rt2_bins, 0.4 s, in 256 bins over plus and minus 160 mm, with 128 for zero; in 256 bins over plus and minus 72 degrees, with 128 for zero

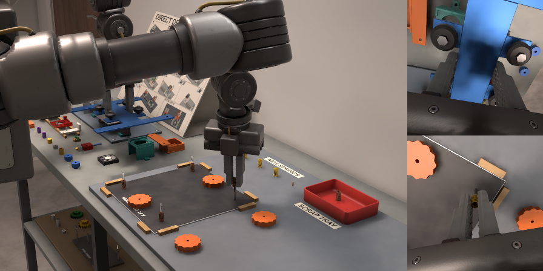R 535 -80 923, 6 7 -100, 75 -66 0, 9. L 402 277 975, 0 0 -100, -99 -13 0, 44. Camera 15 -1104 1456, 38 86 -36, 91 -41 -1

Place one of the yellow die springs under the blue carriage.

0 128 128 120 128 128 128 243 128 128 128 128 128 128 177
